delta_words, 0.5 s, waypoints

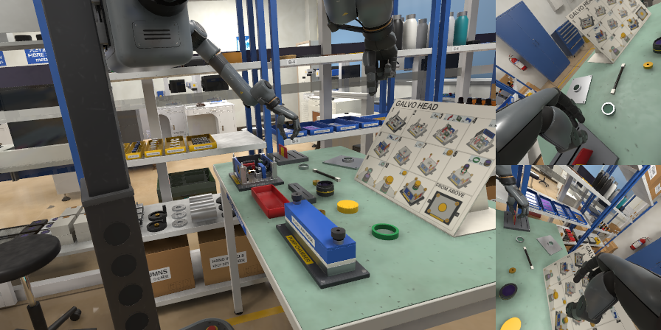R 321 56 808, -1 100 -1, 59 1 81, 23, tips 17 19 124, 26 73 125, 6 44 75, -13 40 67. L 150 254 1273, -3 100 -2, -99 -2 17, 13, tips 17 -32 123, 25 -61 124, 6 -61 125, -13 -40 67. Base. Camera 377, -2 28 96, 100 8 0

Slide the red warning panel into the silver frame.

R right 0 close 1t500500500i500500500m500500499r500500500 L left 20 down 21 away 76 tipaway 1 ccw 23t501500500i500500500m500501500r500500500
